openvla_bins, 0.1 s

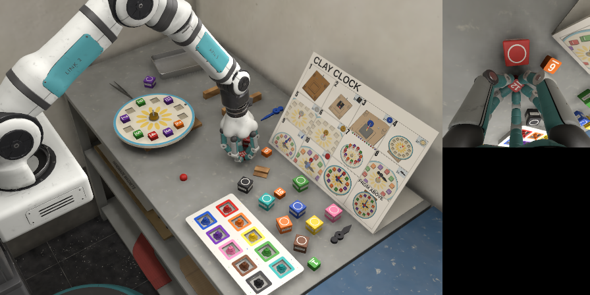R 61 18 1489, 12 77 62, 27 58 -77, 21, tips 0 -20 146, 18 -6 146, 10 14 146, -11 15 146, -17 -5 146. Base. Camera 1838, -3 -73 -69

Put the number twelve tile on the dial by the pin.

128 123 123 128 128 128 10 128 128 128 128 128 128 128 128 128 128 128 128 128 128 128 128 128 128
